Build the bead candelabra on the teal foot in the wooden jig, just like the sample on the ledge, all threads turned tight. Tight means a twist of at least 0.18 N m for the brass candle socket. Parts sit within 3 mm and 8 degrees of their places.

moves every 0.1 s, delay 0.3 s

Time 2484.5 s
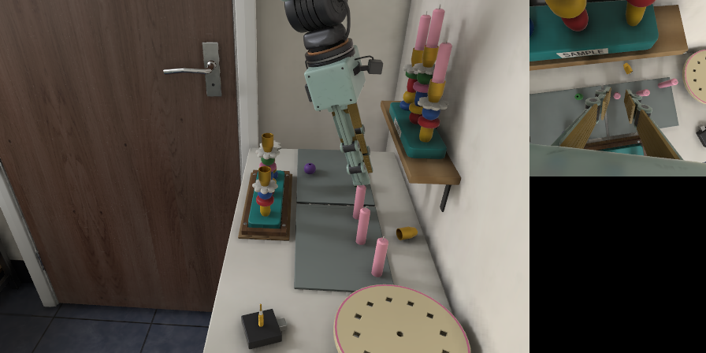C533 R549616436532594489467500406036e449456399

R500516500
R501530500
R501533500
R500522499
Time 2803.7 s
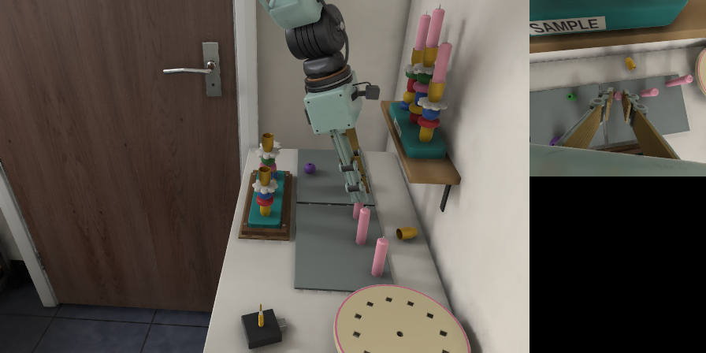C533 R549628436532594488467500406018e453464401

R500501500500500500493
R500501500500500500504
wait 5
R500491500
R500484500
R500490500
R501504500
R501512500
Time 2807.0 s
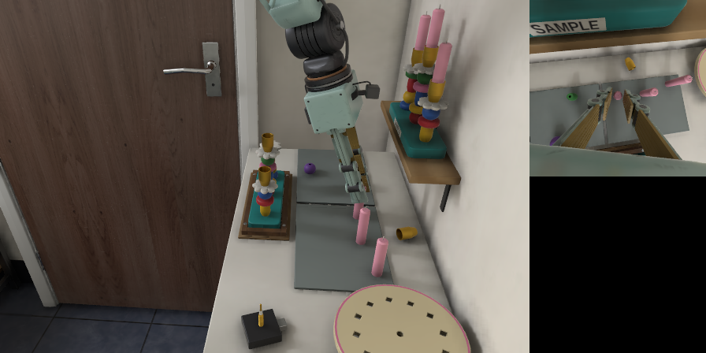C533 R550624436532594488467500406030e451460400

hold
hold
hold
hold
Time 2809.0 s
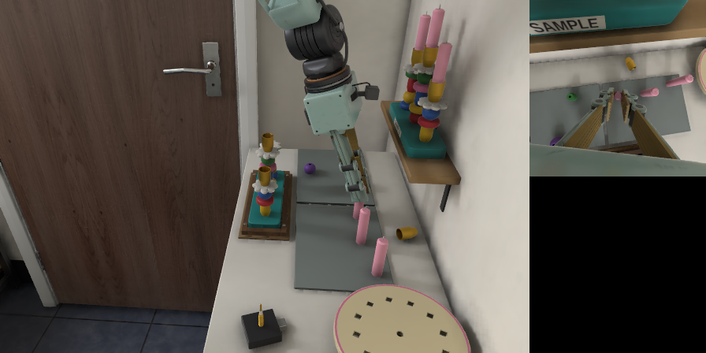C533 R550628436532594489467500406018e453464401

R500500500500500500504
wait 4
R500491500
R500484500
R500490500
R500504500
R501512500
R500510500
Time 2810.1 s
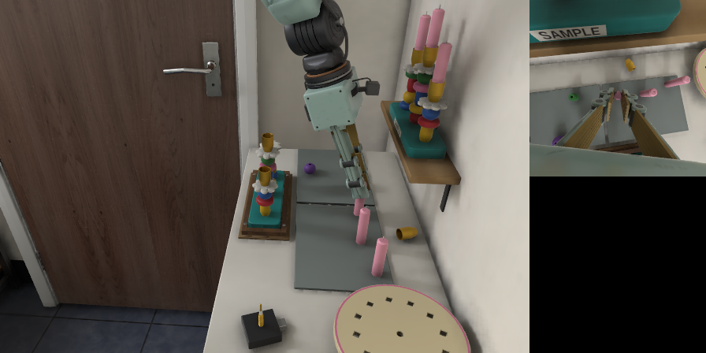C533 R549624436532594489467500406018e451461400

hold
hold
hold
R500501500
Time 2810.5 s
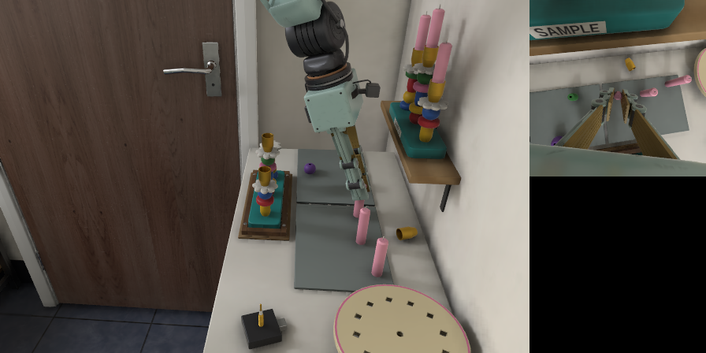C533 R550628436532594489467500406018e453464401

hold
hold
R500500500500500500511
hold
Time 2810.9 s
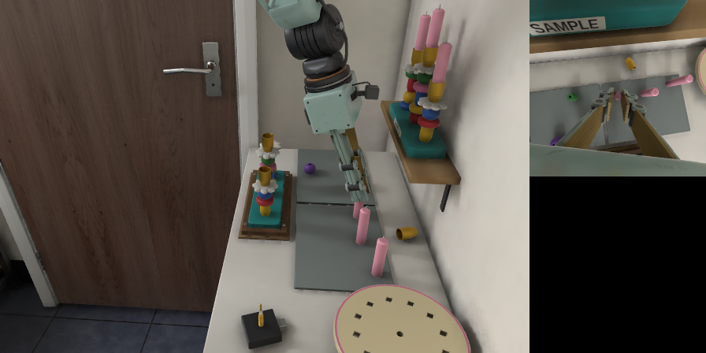C533 R550628436532594489467500406018e453464401

hold
hold
hold
hold
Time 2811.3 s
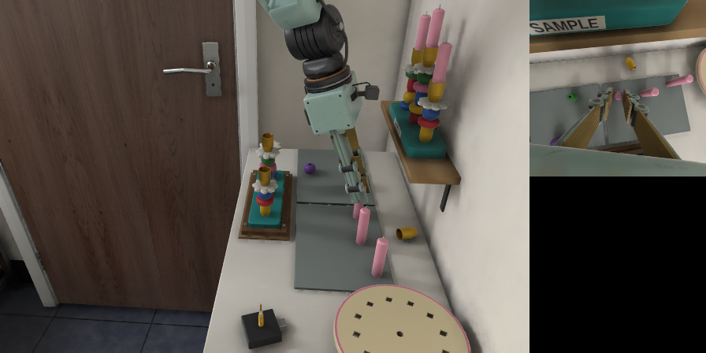C533 R550628436532594489467500406030e453464401

hold
hold
R500483500
R500467500500500500506
R499466500
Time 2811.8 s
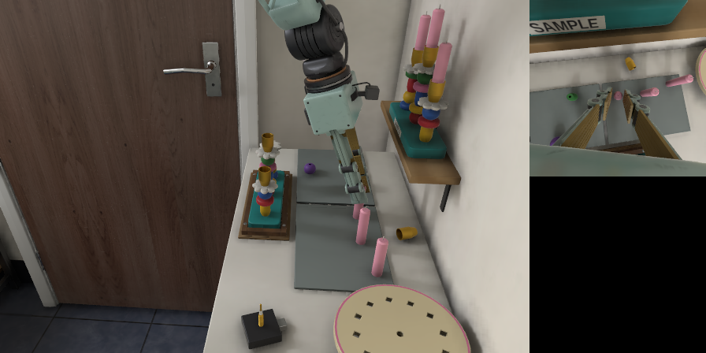C533 R550628436532594489467500406030e453464401

R500480500
hold
R500497499
R501500500
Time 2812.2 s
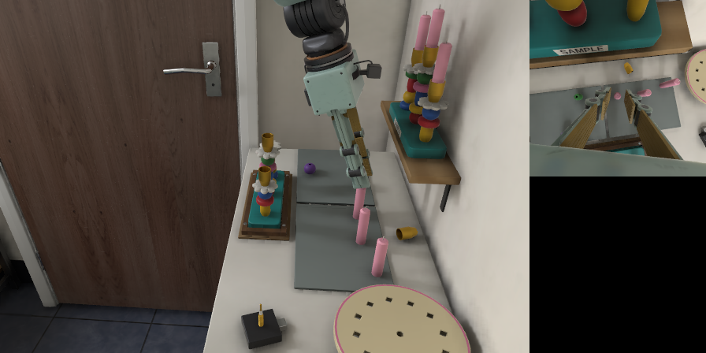C533 R549616436533594489467500406036e449457399

hold
hold
hold
R500515500
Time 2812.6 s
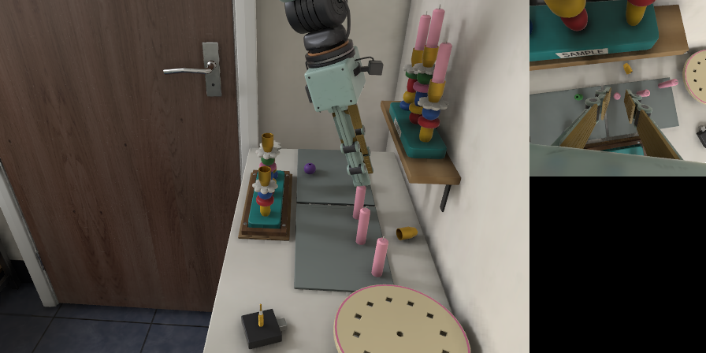C533 R550616436532594489467500406036e449456399

R500530500
R501533500
R500522500
R500509501
hold
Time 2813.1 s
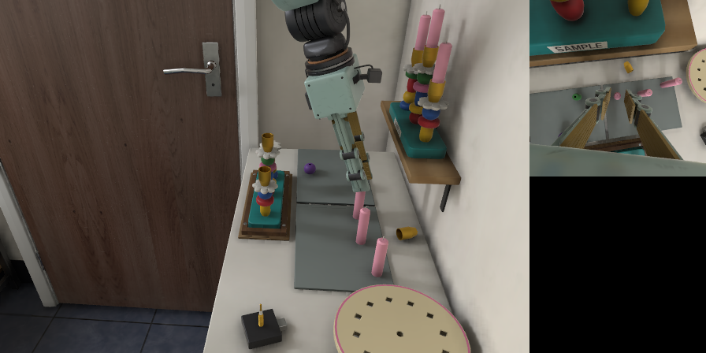C533 R550624436532594488467500406036e452462401

hold
R500500500500500500478
hold
hold
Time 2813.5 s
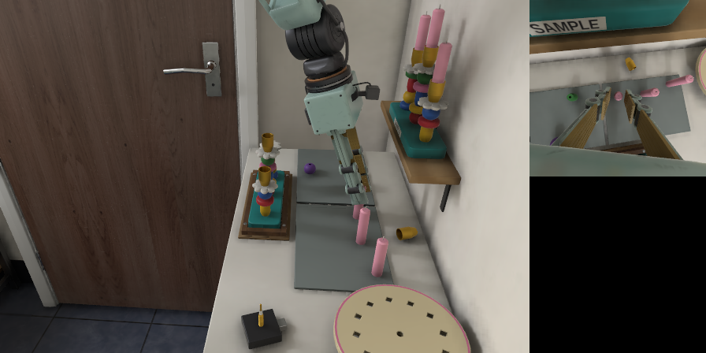C533 R550628436533594489467500406036e453464401

hold
hold
hold
R500500500500500500493
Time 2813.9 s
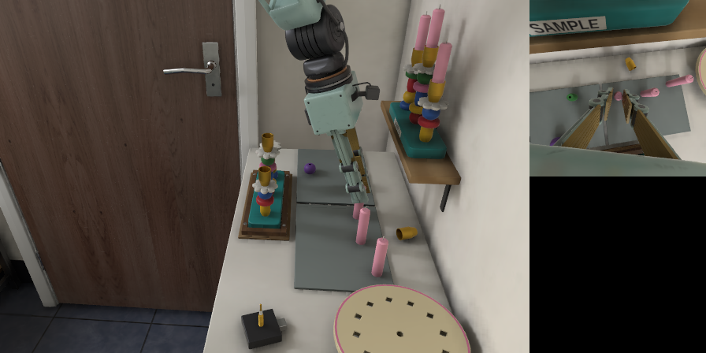C533 R550628436532594489467500406019e453464401

R500500500500500500504
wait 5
R500491500
R500484500
R499490499
R500504500
R501512500
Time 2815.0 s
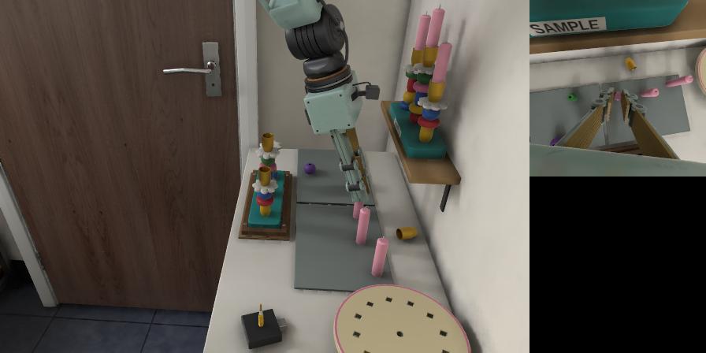C533 R550626436533594489467500406018e452462401

R500510500
R500506500
hold
hold
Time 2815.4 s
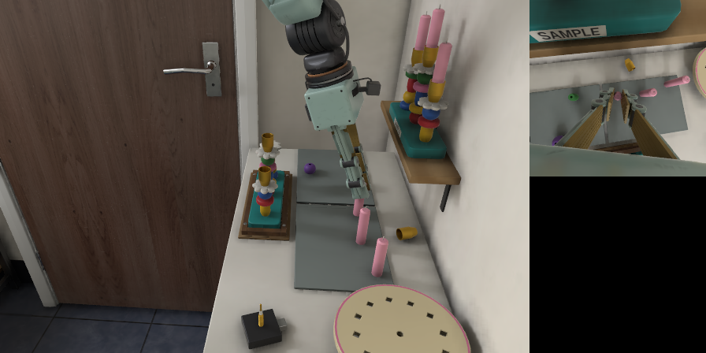C533 R550627436532594488467500406018e453464401

hold
R500501500500500500511
hold
R500500500
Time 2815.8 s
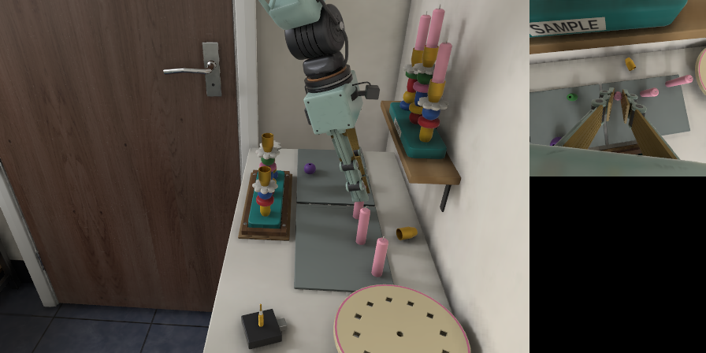C533 R550628436532594489467500406018e453464401

hold
hold
hold
hold
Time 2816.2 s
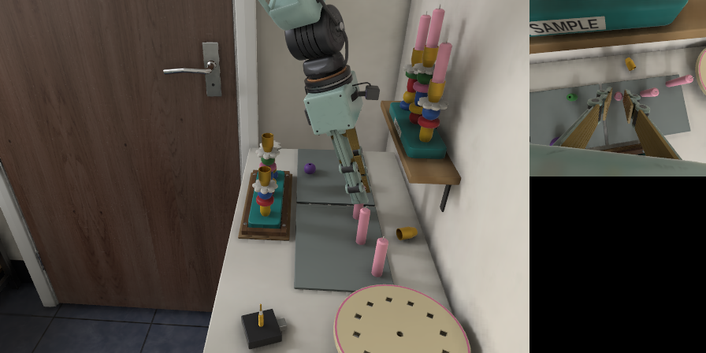C533 R550628436533594489467500406030e453464401

hold
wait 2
R500483500
R499467500500500500506
R498466500
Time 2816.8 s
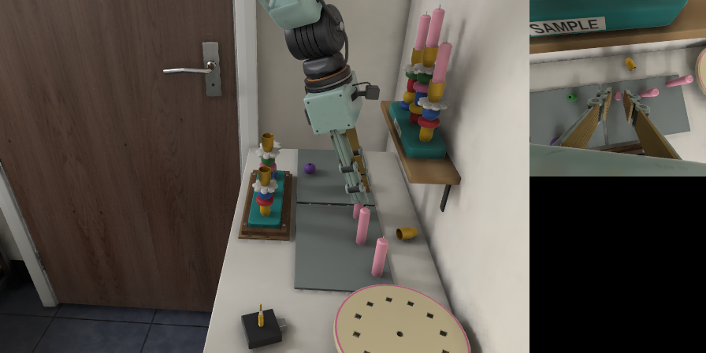C533 R550628436533594489467500406030e453464401

R500481500
R501494500
R500497500
hold
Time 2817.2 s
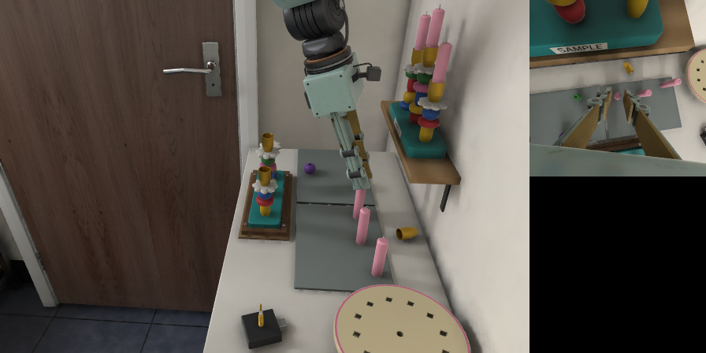C533 R549617436533594489467500406036e449457399

hold
hold
hold
R500515500
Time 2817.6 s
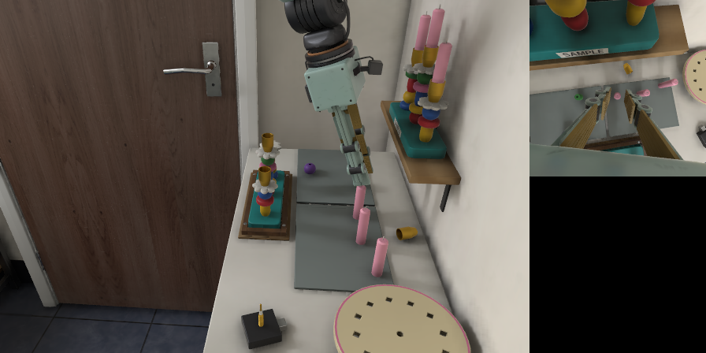C533 R549616436532594489467500406036e449456399

R500530500
R501533500
R500522499
R500509500
hold
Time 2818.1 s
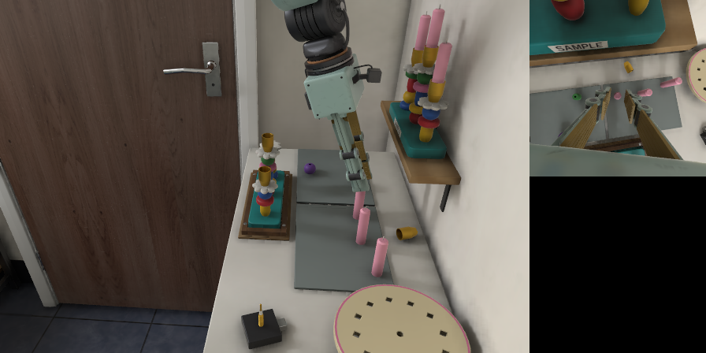C533 R549624436532594488467500406036e452462401

hold
R500500500500500500478
hold
hold
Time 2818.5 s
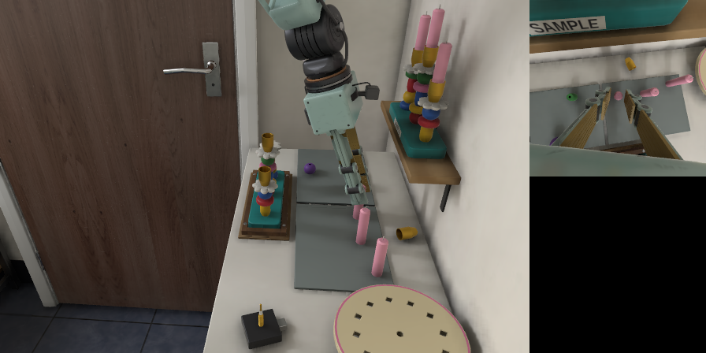C533 R550628436533594488467500406036e453464401

hold
hold
hold
hold
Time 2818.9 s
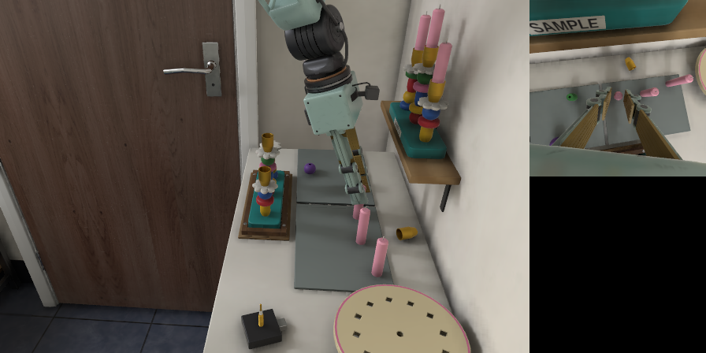C533 R550628436532594488467500406019e453464401

R500500500500500500493
R500500500500500500504
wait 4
R500491500
R500484500
R499490500
R500504500
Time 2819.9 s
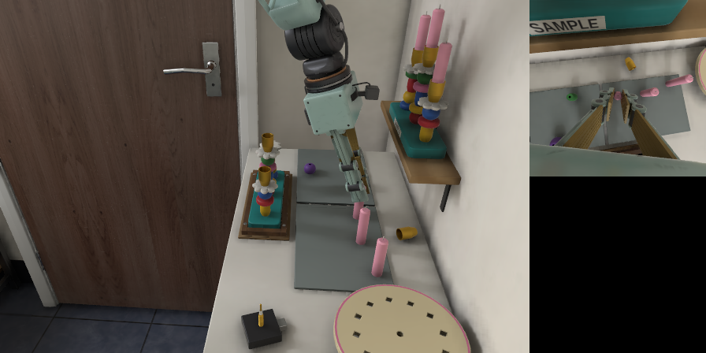C533 R550628436532594488467500406018e452463401

R501512500
R500510500
R500506500
hold
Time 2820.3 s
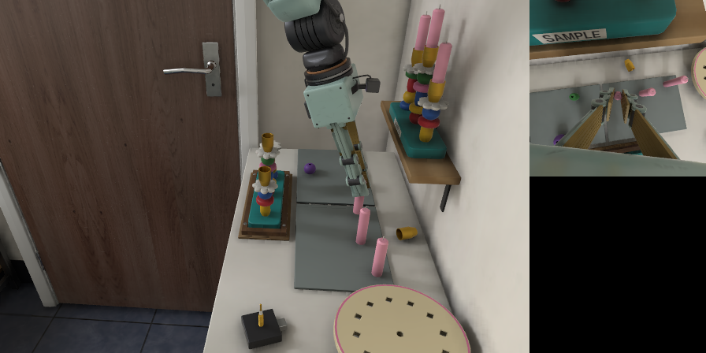C533 R550626436532594488467500406018e452463401

hold
R500500500
R500501500500500501511
hold
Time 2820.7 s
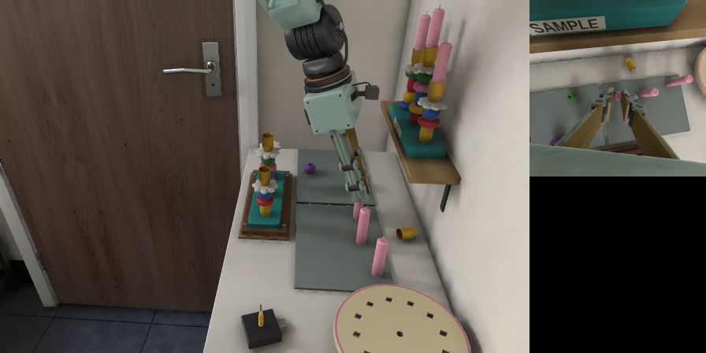C533 R550628436533594488467500406018e453464401

R500500500
hold
hold
hold
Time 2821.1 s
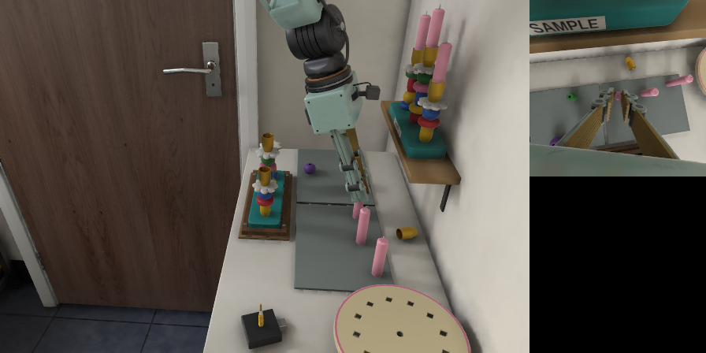C533 R550628436532594488467500406029e453464401

hold
hold
hold
hold
hold
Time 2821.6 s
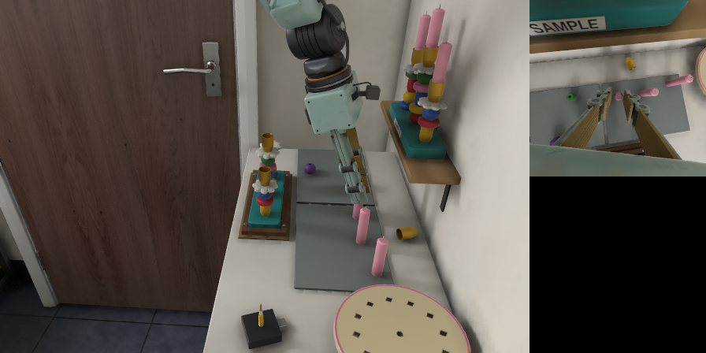C533 R550628436532594488467500406030e453464401

R500483500
R500467500500500500506
R499466500
R500481500
R500494500500500500500
R500497500
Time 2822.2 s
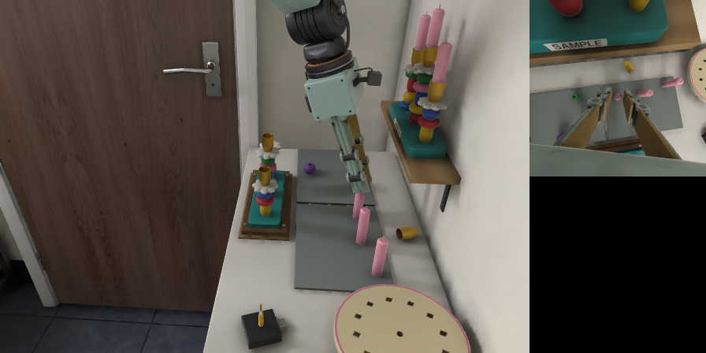C533 R549617436532594489467500406036e449458399

hold
hold
hold
hold
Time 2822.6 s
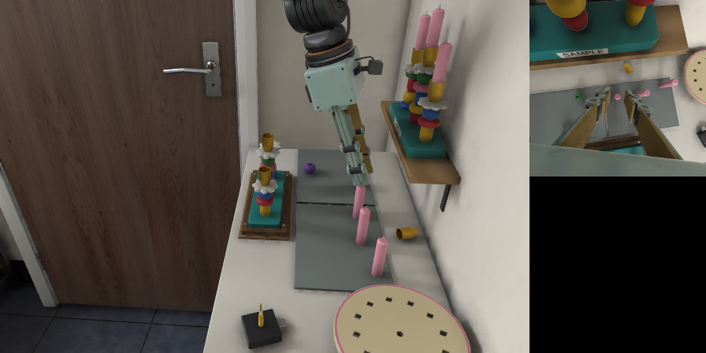C533 R549616436532594489467500406036e449456399

R500515500
R500529500
R501533500
R500523499
R500510500
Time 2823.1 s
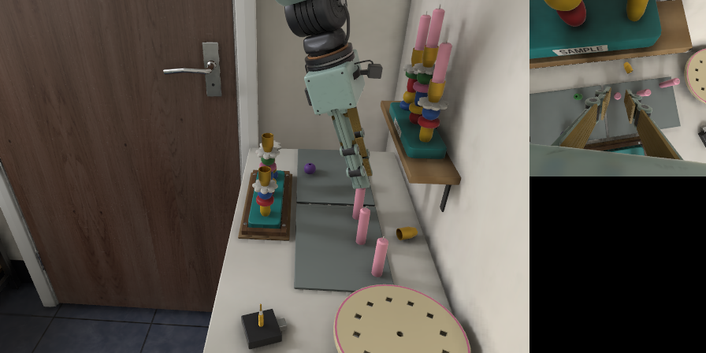C533 R549622436532594489467500406036e451460400

hold
hold
R499500500500500500478
hold
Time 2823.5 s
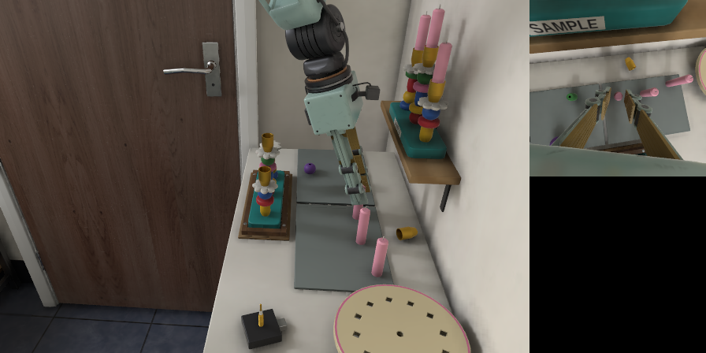C533 R550628436532594489467500406036e453464401

R500500500
hold
hold
hold
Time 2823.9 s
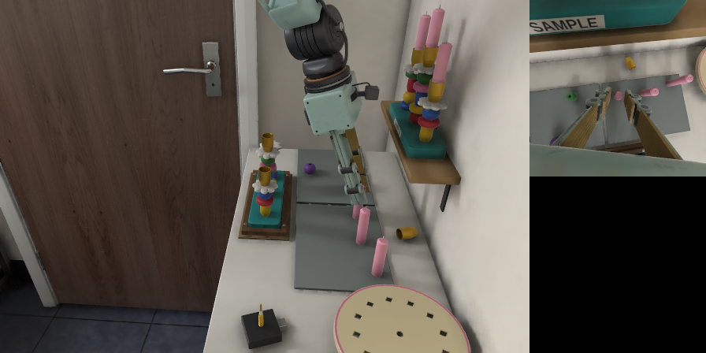C533 R549628436532594489467500406023e453464401

hold
R500500500500500500493
R500500500500500500504
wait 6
R500491500
R500484500
R500490500
R501504500
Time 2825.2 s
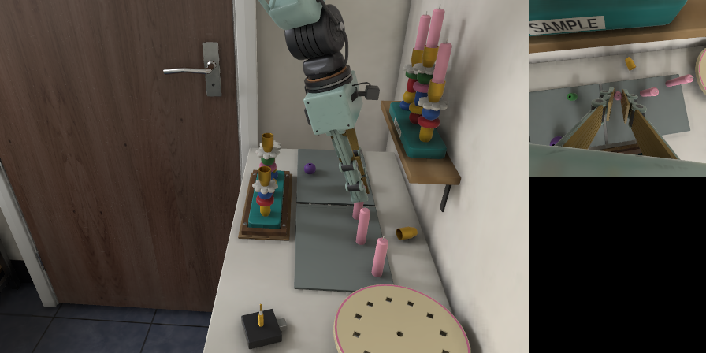C533 R550627436532594489467500406019e452463401

R501512500
R500510500
hold
R500502500
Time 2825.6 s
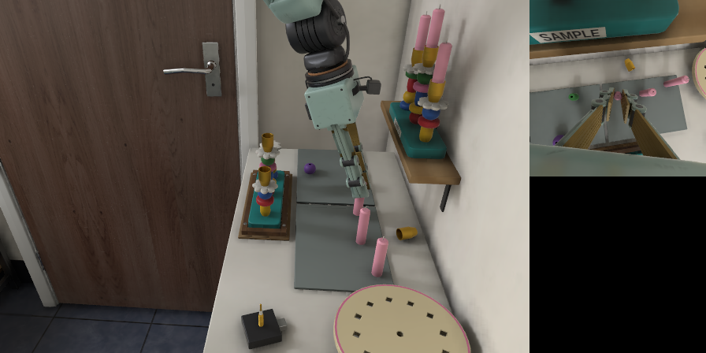C533 R550626436532594489467500406019e452463401

hold
hold
R500501500500500500511
R500500500
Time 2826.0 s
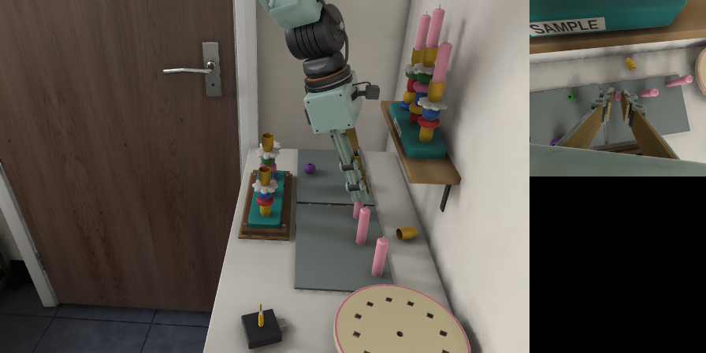C533 R550628436532594489467500406019e453464401

hold
hold
hold
hold
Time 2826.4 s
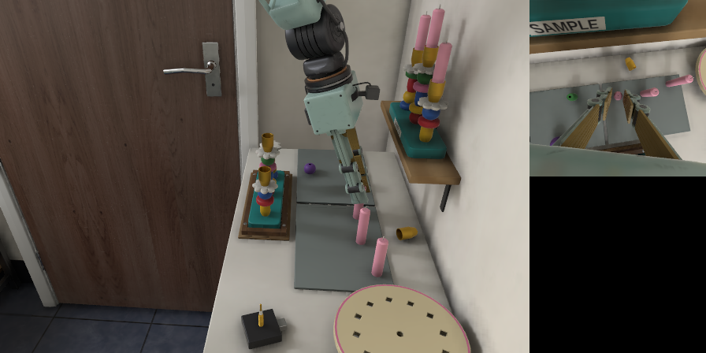C533 R550628436532594489467500406030e453464401

hold
hold
hold
hold
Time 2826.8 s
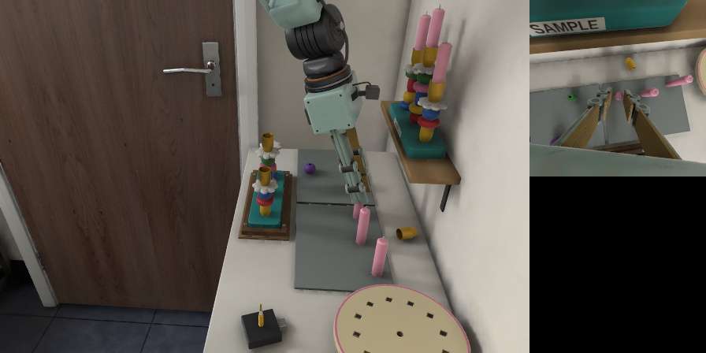C533 R550628436532594489467500406030e453464401

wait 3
R500483500
R500468500500500500506
R499467500
R500481500
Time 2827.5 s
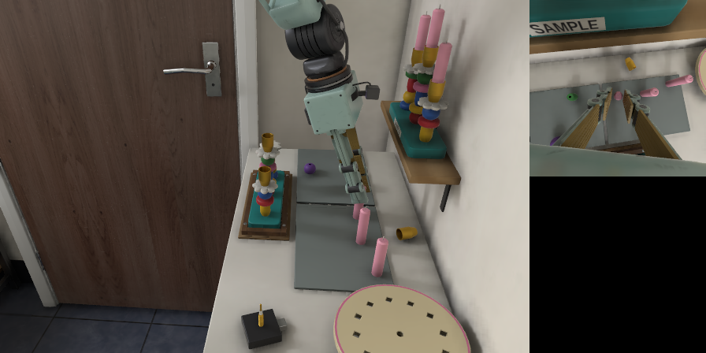C533 R550628436532594489467500406030e452462401

R500493500
hold
hold
hold
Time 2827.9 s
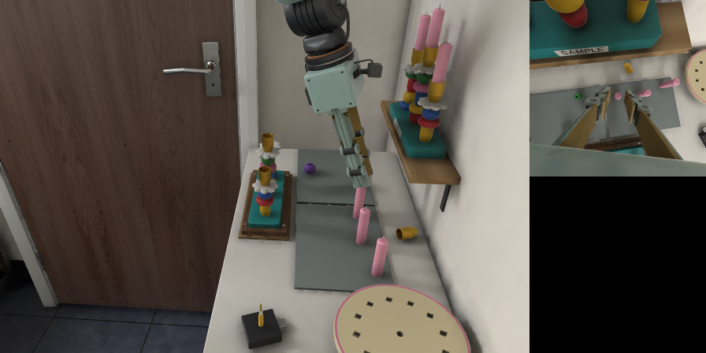C533 R549616436532594489467500406036e449456399

hold
hold
R500515500
R500529500
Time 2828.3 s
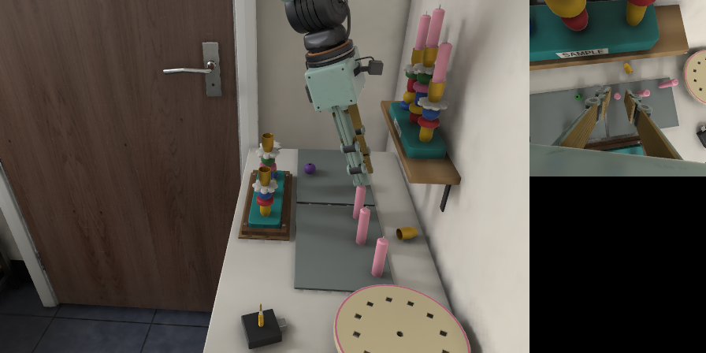C533 R549616436532594489467500406036e449456399

R501533500
R500523499
R500510500
hold
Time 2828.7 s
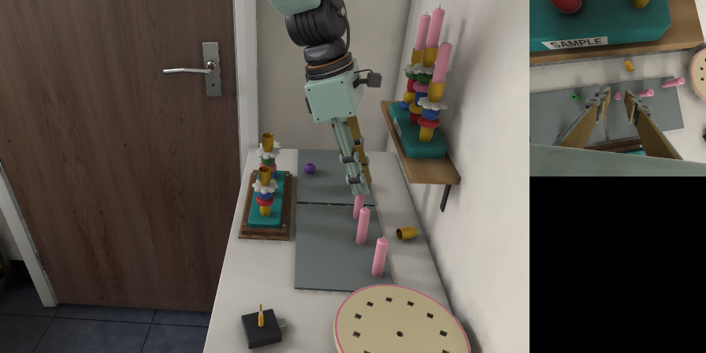C533 R550625436532594488467500406036e452462401

hold
R500500500500500500478
hold
hold
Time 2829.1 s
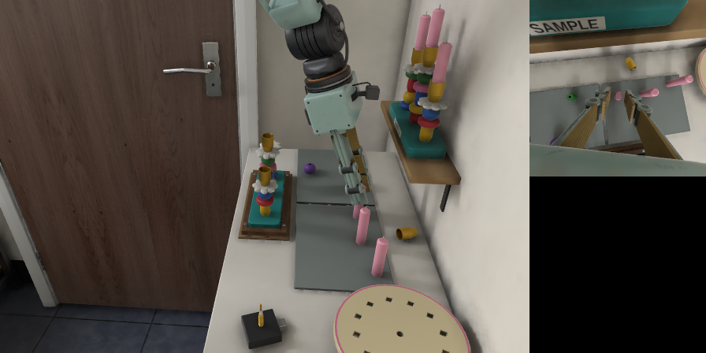C533 R550628436532594489467500406036e453464401

hold
hold
hold
hold
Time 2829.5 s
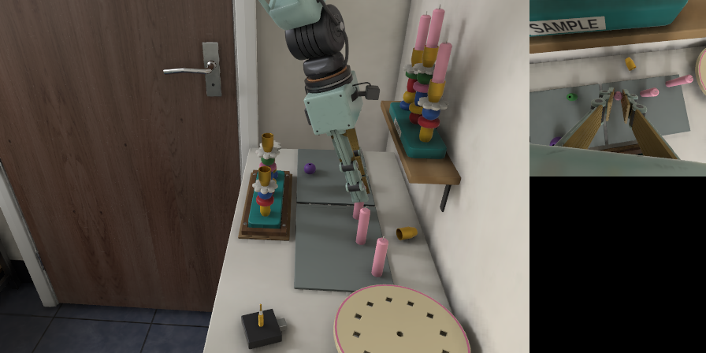C533 R550628436532594489467500406019e453464401

R500500500500500500493
R500500500500500500504
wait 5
R500491500
R500484500
R499490499
R500504500
R501511500
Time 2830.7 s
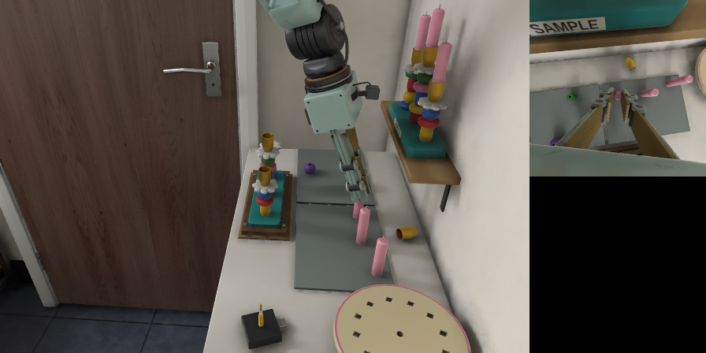C533 R550626436533594489467500406018e452462401

R500510500
hold
R500503500
hold
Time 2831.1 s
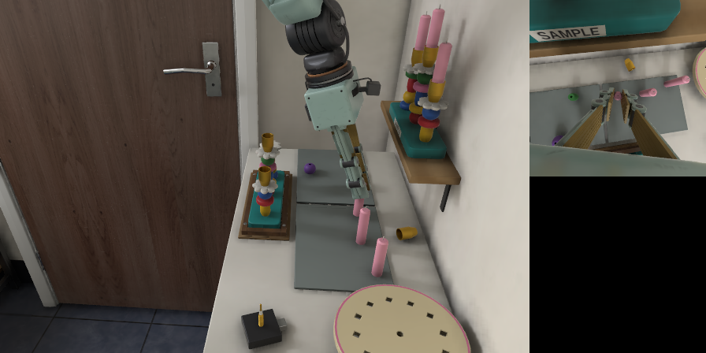C533 R550627436532594489467500406018e453463401

hold
R500500500500500500511
hold
hold
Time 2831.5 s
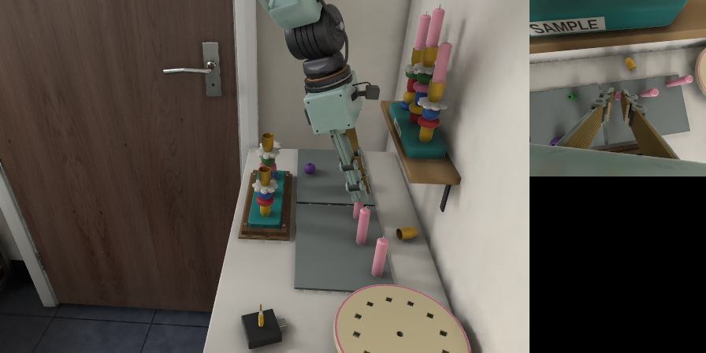C533 R550628436532594489467500406018e453464401

hold
hold
hold
hold
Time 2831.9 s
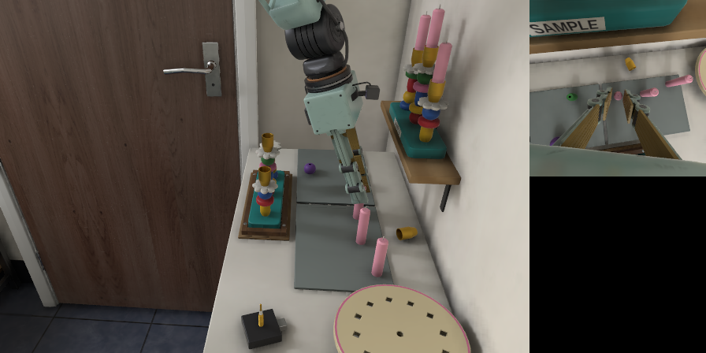C533 R550628436532594489467500406030e453464401

R500483500
R500468500500500500506
R499466500
R500480500
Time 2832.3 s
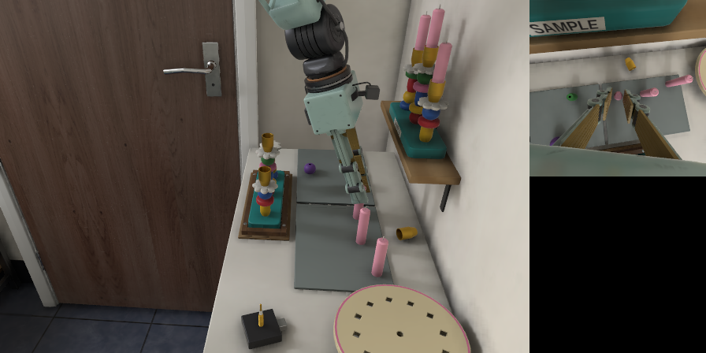C533 R550626436533594489467500406030e452462401

R500493500500501501500
hold
hold
hold
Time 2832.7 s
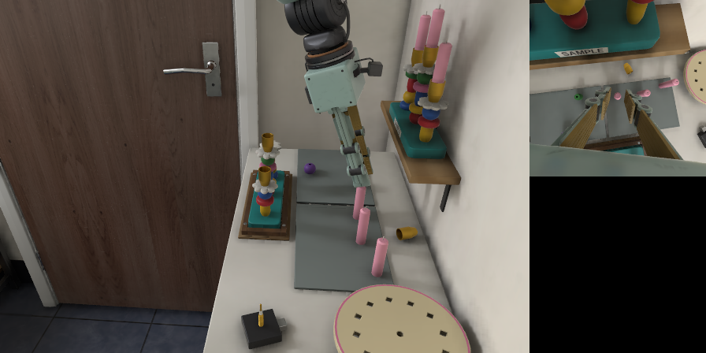C533 R549616436532594489467500406036e449456399

hold
hold
R500515500
R500530500
R501533500
